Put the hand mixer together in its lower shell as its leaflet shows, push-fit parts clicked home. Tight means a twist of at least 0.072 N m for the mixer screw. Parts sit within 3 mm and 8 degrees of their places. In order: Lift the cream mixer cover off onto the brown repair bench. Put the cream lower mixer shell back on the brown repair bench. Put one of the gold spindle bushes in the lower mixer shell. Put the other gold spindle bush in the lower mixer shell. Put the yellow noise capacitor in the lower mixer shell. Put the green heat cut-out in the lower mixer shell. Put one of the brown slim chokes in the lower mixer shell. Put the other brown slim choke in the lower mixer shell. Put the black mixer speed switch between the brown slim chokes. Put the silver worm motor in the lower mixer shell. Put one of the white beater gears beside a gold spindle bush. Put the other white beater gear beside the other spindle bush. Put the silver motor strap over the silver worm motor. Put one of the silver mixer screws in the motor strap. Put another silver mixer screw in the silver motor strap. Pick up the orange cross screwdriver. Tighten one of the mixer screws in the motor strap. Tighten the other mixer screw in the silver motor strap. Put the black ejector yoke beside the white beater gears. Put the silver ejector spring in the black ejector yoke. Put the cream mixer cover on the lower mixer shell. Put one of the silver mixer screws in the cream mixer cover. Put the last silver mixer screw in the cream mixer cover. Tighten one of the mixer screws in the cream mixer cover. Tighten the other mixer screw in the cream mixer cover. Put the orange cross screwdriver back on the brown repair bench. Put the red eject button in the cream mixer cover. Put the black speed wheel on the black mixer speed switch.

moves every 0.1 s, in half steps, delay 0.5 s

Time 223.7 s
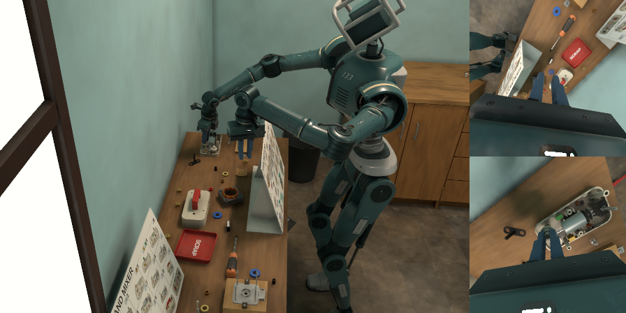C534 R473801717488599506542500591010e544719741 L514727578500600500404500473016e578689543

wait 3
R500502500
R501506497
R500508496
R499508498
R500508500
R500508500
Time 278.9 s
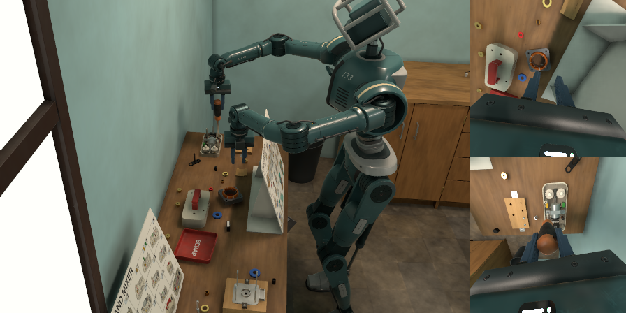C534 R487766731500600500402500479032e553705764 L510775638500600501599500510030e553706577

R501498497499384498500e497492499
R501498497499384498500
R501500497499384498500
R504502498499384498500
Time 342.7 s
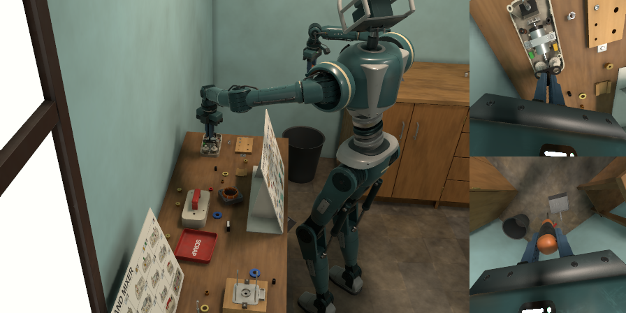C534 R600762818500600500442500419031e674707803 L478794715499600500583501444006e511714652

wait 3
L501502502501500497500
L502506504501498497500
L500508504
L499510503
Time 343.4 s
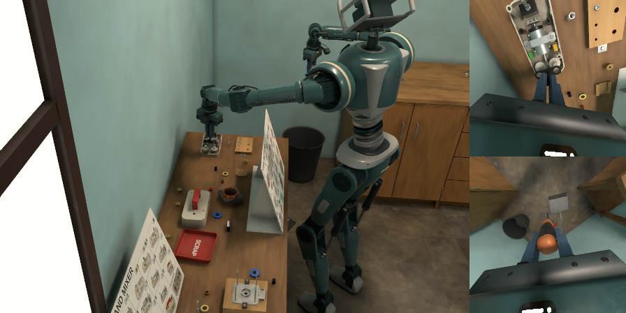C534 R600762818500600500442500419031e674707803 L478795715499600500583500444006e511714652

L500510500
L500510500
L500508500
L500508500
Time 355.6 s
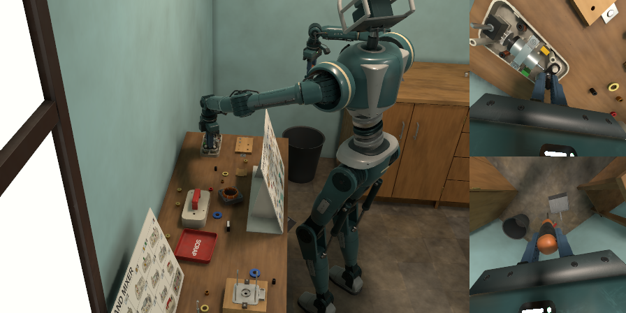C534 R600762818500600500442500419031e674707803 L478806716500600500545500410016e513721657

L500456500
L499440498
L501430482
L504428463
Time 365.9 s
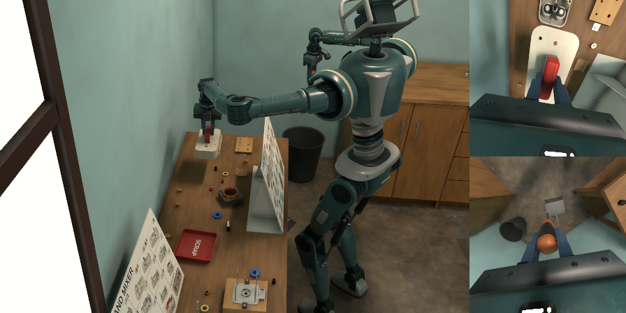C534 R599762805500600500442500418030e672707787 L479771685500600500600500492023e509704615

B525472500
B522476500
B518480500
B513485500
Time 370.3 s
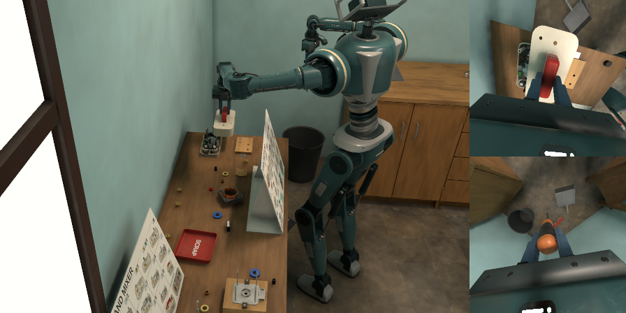C534 R602762847500600500442500418030e675707832 L493780741500600500600500493023e511709670

L495530498
L500518500
L500508500
L500504500
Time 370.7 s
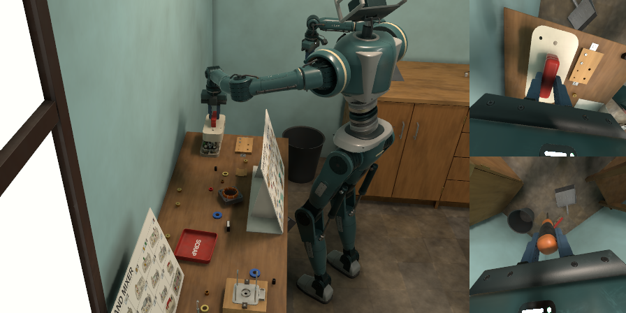C534 R602762847500600500442500418030e675707832 L481781732500600500600500493023e512709665

hold
hold
hold
hold
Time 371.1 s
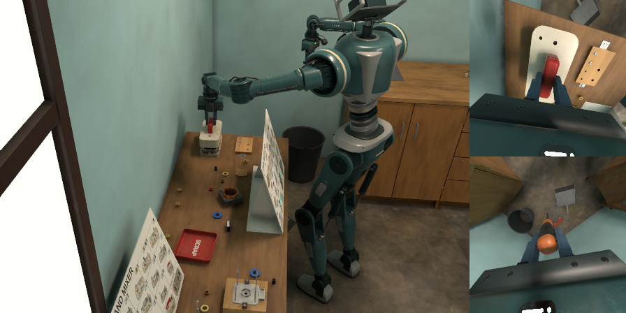C534 R602762847500600500442500418030e675707832 L479788730500600500600500493023e512712666

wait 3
L502502499
L503506501502498499500
L501508502
L500510500
L500510500
L500510500
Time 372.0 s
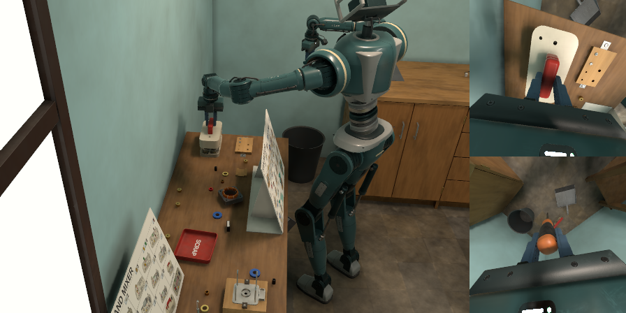C534 R602762847500600500442500418030e675707832 L479788730500600500600500493023e512712666

L500508500
L500508500
L500510500
L500510500
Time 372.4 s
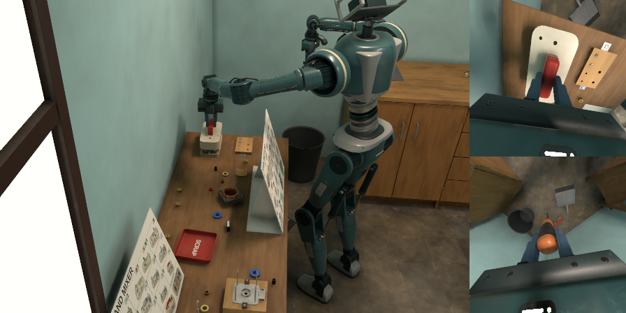C534 R602762847500600500442500418030e675707832 L479790730500600501600500494023e512713666

L500510500
L503510501e497496508
L502510499e498496505
L500508500
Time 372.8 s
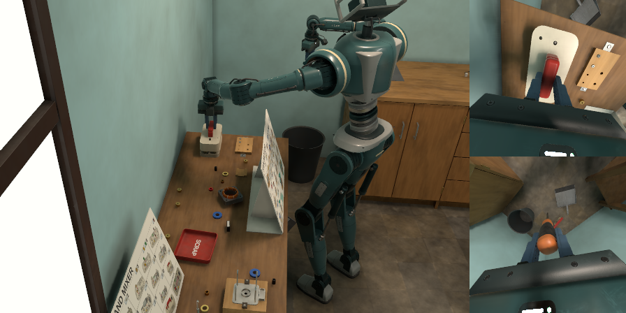C534 R602762847500600500442500418030e675707832 L479792730500600501600500494023e512714667

L500506500
L500498500
hold
hold
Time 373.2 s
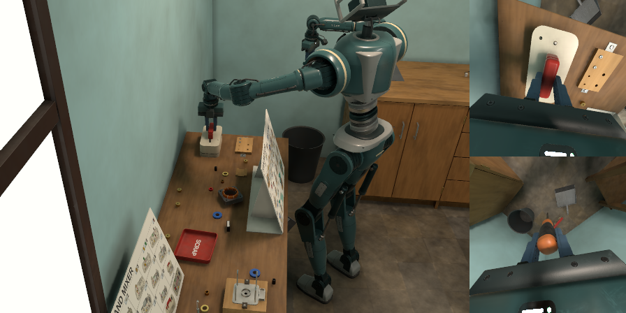C534 R602762847500600500442500418030e675707832 L479795730500600501600500494023e512714668

hold
hold
hold
L500500500500500500510
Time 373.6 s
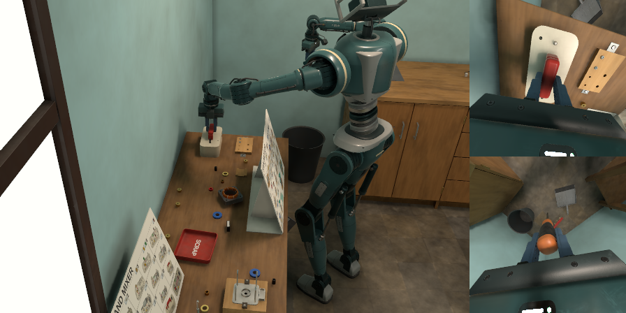C534 R602762847500600500442500418030e675707832 L479796730500600500600500494023e512714668

hold
hold
hold
hold
hold
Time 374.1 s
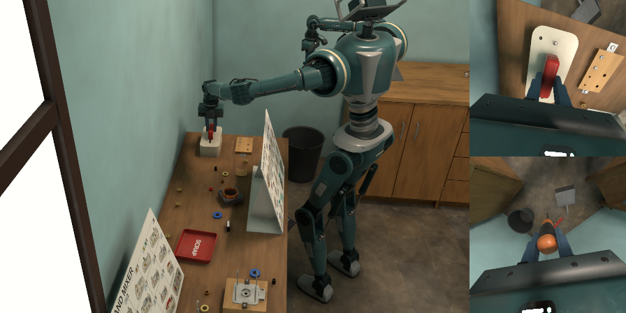C534 R602762847500600500442500418030e675707832 L479796730500600501600500494023e512714668

L500496500
L499484498
L500468500
L502448499
L516448502499500498495
L553478505499496498500
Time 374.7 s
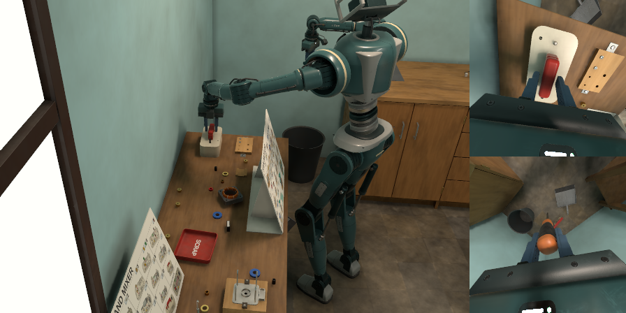C534 R602762847500600500442500418030e675707832 L479796730500600501600500494033e512714668

L587514510500490500491
L599536511498488501500
L596548510497488499500
L586558512500488500500
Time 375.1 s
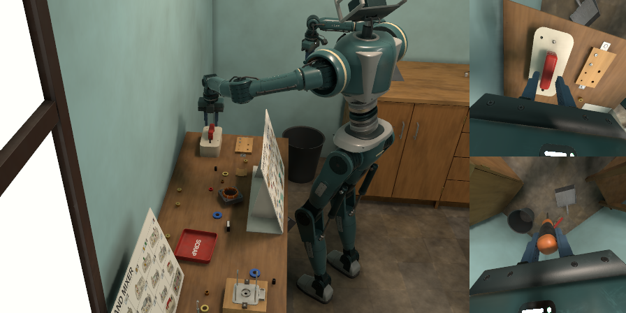C534 R602762847500600500442500418030e675707832 L480787730500600501600500494033e512711666

L569564509500488500500
L546562506499490498500
L525554502501494497500
L509538500
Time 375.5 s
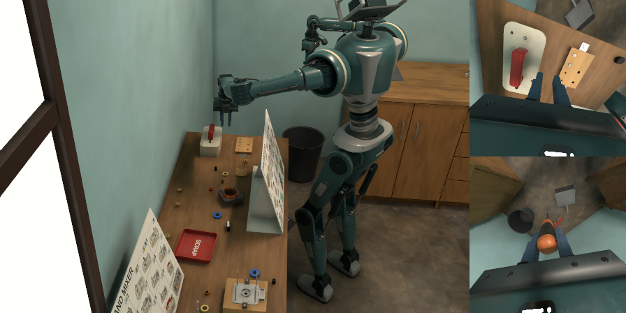C534 R602762847500600500442500418030e675707832 L498791732500600500600500501021e512712663

L502522499500498500500
L500510500
L500506500
hold
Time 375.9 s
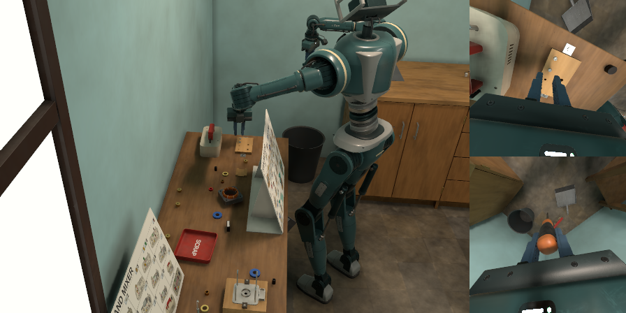C534 R602762847500600500442500418030e675707832 L512804734500600499600500510021e513718666

hold
hold
hold
hold
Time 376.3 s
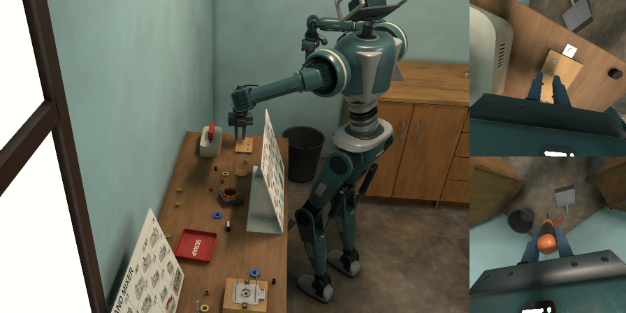C534 R602762847500600500442500418030e675707832 L512809734501600500599500511021e514721667

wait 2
L501508502501500502500
L501518502
L502520499
L500516500
L498510501e499498507
L500506500500500500479
hold
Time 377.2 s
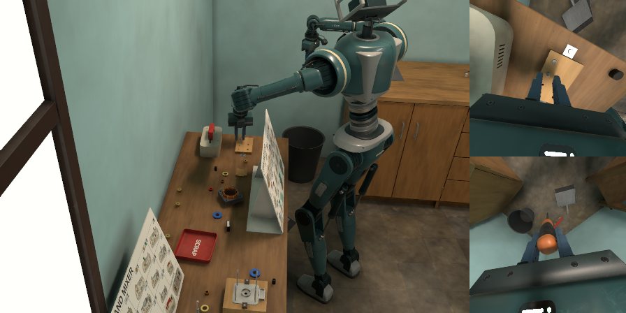C534 R602762847500600500442500418030e675707832 L512810734500600500599500511021e514721668

hold
hold
hold
hold
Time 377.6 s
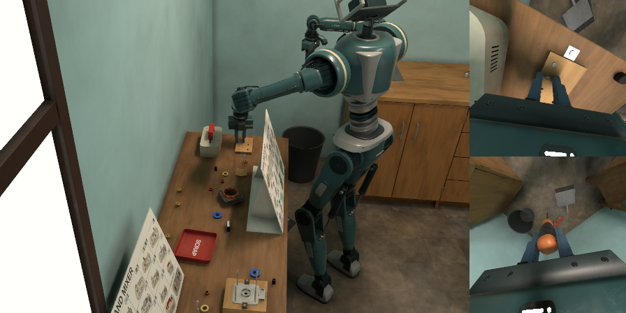C534 R602762847500600500442500418030e675707832 L512813734500600500599500511021e515723669

L500486500
L500470500
L498452501
L494438496500496500500
L470438482500480500500
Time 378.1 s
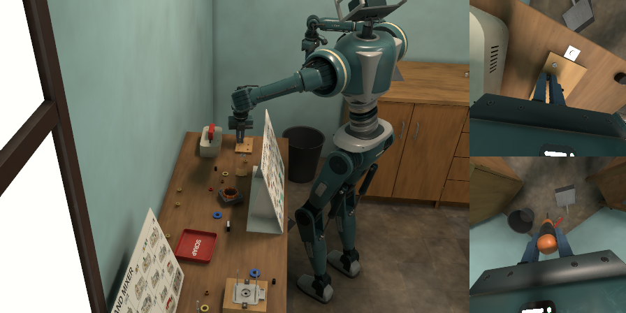C534 R602762847500600500442500418030e675707832 L512814734500600500599500511008e514722669

L442446467500462500500
L422468458499452498500
L415488456499448498500
L426500461500456500500
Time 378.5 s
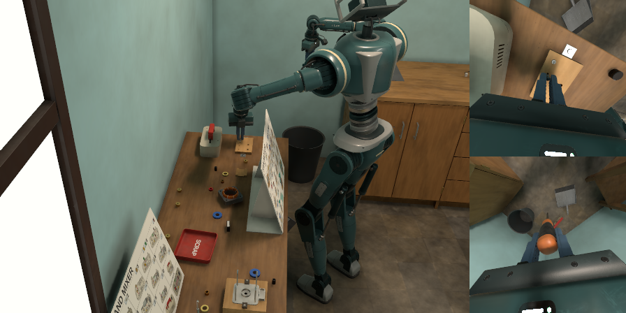C534 R602762847500600500442500418030e675707832 L512807734500600500599500511008e514720667

L442504469501470502500
L463506479501482502500
L480508489500490500500
L490506493
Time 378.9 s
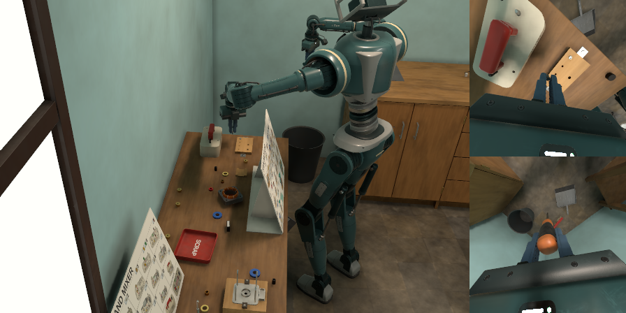C534 R602762847500600500442500418030e675707832 L501796728500600500594500535008e513714659

L495504498
hold
hold
hold
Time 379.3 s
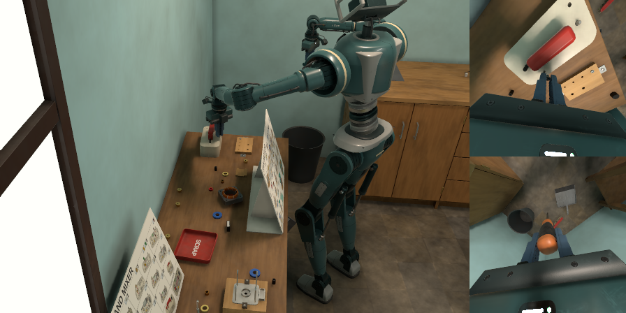C534 R602762847500600500442500418030e675707832 L488797721500600501582500558008e514714656

hold
hold
hold
hold
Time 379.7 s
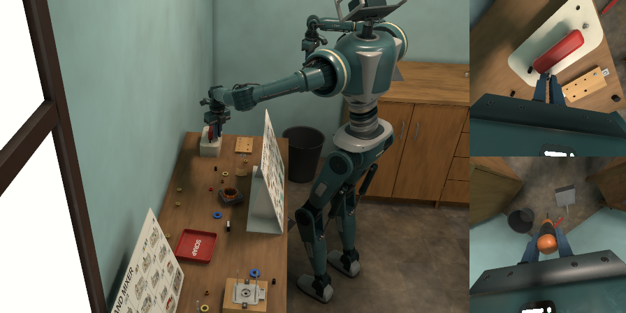C534 R602762847500600500442500418030e675707832 L487798720500600500581500559008e514714656

L500502500
L503506501
L503508501
L502508499
L500510500
L500510500
L500508500
L500508500
L500508500
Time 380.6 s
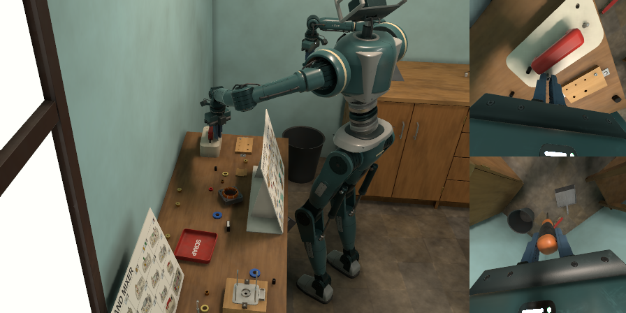C534 R602762847500600500442500418030e675707832 L487799720500600500581500559008e514714657

L500508500
L500508500
L500500500
hold
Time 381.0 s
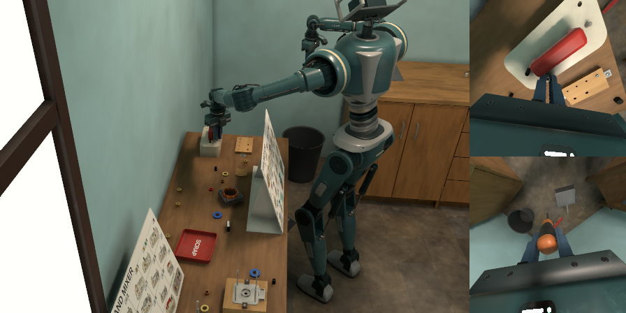C534 R602762847500600500442500418030e675707832 L487801720500600500581500559008e514715657

hold
hold
hold
hold
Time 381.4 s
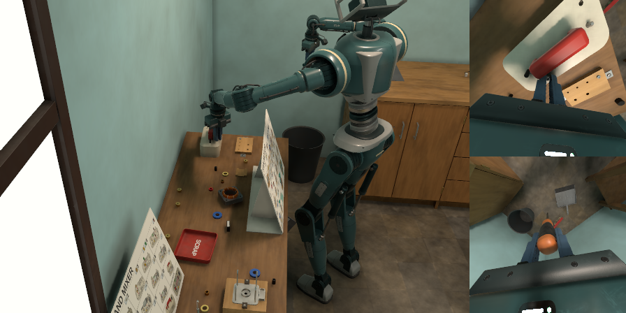C534 R602761847500600500442500418030e675707832 L487802720500600500581500559008e514716658

L500500500500500500510
L500500500500500500505
hold
hold
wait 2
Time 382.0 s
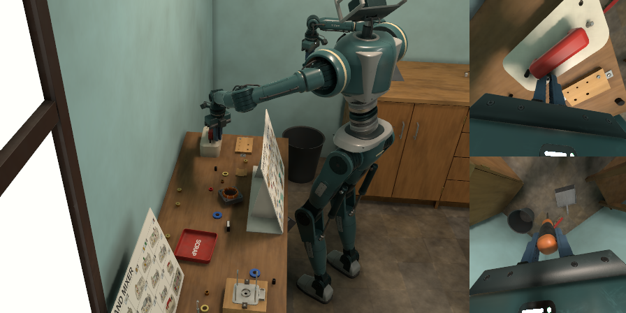C534 R602762847500600500442500418030e675707832 L487802720500600500581500559008e514716658

L500496500
L500486500
L499472498
L499452498
L507446506500504500503
L534468529500518500500
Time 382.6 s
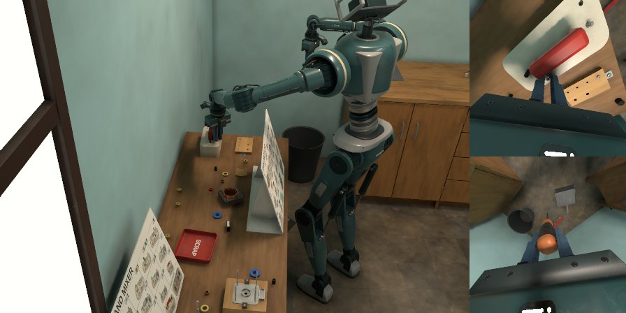C534 R602762847500600500442500418030e675707832 L487802720500600500581500559013e514716658

L562496551500534500505
L575518561498548501500
L575532561498554501500
L571542556500554500500
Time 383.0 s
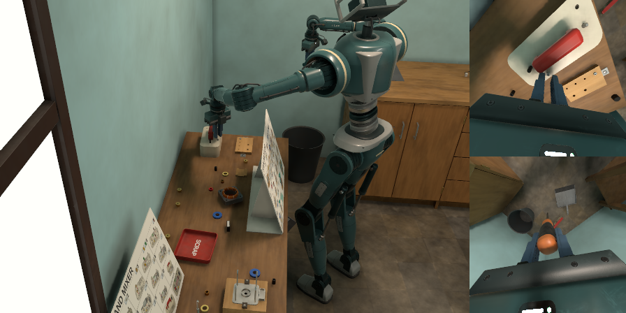C534 R602762847500600500442500418030e675707832 L487795720500600501581500559013e514713656

L561548550502550499500
L544552535500540500500
L524550520500526500500
L511534510502514499500e504512518
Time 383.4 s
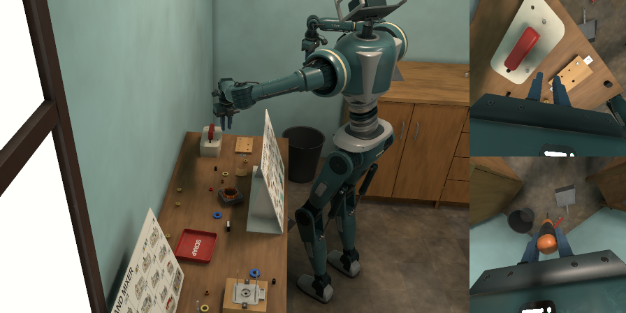C534 R602762847500600500442500418030e675707832 L498793730500600500592500538021e513714660

L503522503500508500500e500502511
L500510500
L500506500
L500502500
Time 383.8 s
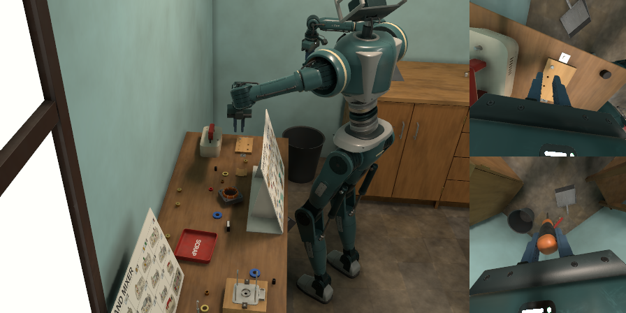C534 R602762847500600500442500418030e675707832 L511803740500600500600500502021e514720671

hold
hold
hold
hold
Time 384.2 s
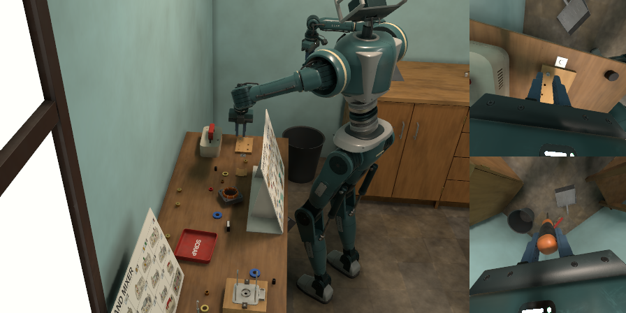C534 R602762847500600500442500418030e675707832 L513809742500600500600500494021e514722674

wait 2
L500508500
L500518500
L500520500
L500514500
L500510500
L500506500502502499479
